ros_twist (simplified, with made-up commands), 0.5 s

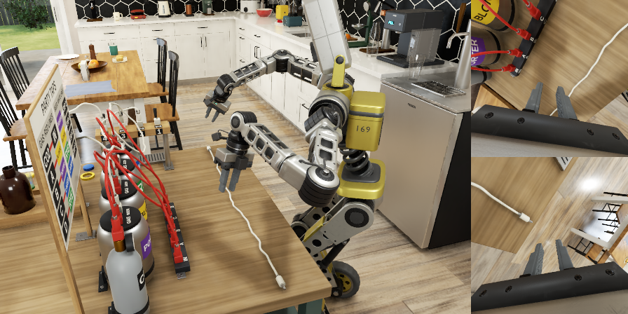R 605 -148 919, 47 -20 -86, 88 3 48, 25. L 292 430 938, 19 21 -96, -52 -81 -28, 27. Base. Camera -89 1338 1535, 32 -83 -45, -94 -35 -2

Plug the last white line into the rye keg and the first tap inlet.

right_twist: {linear: {x: 0.010, y: 0.050, z: -0.066}, angular: {x: -0.31, y: 0.34, z: 0.44}}
right_gripper: {position: 0.025}
left_twist: {linear: {x: -0.150, y: 0.111, z: -0.160}, angular: {x: 0.15, y: 0.55, z: -0.36}}
left_gripper: {position: 0.027}
cmd_vel: {linear: {x: 0.000, y: 0.000}, angular: {z: 0.000}}
